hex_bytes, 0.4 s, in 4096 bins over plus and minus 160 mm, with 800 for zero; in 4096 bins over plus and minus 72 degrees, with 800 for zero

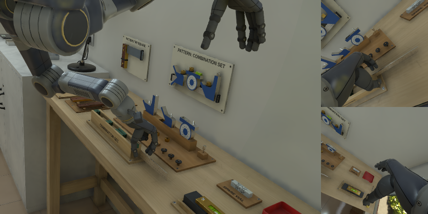R 151 93 679, 0 100 0, 83 0 56, 96, tips 15 -12 123, 21 106 124, 4 106 125, -13 107 122, -28 104 102. L 2 508 938, 0 100 0, -83 0 -56, 33, tips 15 -21 124, 24 -70 125, 6 -70 125, -10 -40 66, -22 -39 59. Base. Camera 534, 4 34 94, 99 -12 0

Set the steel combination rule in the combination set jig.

800800800800800800000800800800800800800800800800800800800800800800800800800800800800C9D8027C580180085080180085D801800800800800800800800800800
